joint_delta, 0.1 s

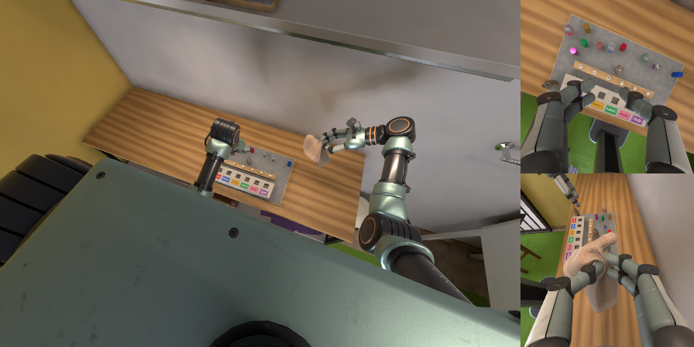R joints 31 0 67 52 -95 7, 581 -50 289, 0 79 -62, 100 0 0, 0, tips 0 -12 144, 12 6 146, -12 5 147. L joints -4 2 114 -4 -92 110, 461 271 211, 31 10 -95, 35 -94 1, 34, tips 0 26 146, 12 -25 147, -12 -25 147. Torso joints 923. Base. Head 22 64. Camera 109 23 865, 40 16 -90, 37 -93 0

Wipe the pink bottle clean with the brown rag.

R499500501500500502501t500529483i500478488m500476486 L499500501501500500499t500500500i500500500m500500500 B500500435 E499500
